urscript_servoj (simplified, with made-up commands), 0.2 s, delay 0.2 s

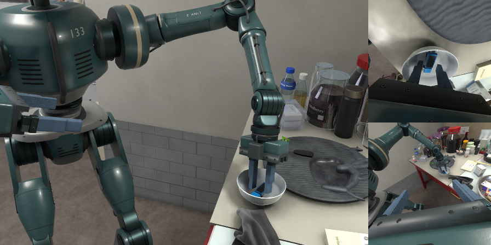R joints 62 35 -37 101 118 -77 137, 430 -39 1093, -16 91 -39, 98 19 4, 110. L joints -56 118 26 96 112 -37 124, 485 390 815, 27 -19 -94, 92 34 20, 34. Torso joints 332. Camera 1022 -90 1376, -79 39 -48, 45 90 0
right: servoj([1.0807, 0.6110, -0.6485, 1.7602, 2.0568, -1.3510, 2.3977])
right: rq_move(0)
left: servoj([-0.9834, 2.0595, 0.4466, 1.6725, 1.9505, -0.6510, 2.1648])
left: rq_move(177)
set_torso([0.332])

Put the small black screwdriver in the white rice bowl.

left: servoj([-0.8312, 2.0189, 0.4299, 1.7060, 1.9445, -0.7871, 2.1361])
left: rq_move(167)
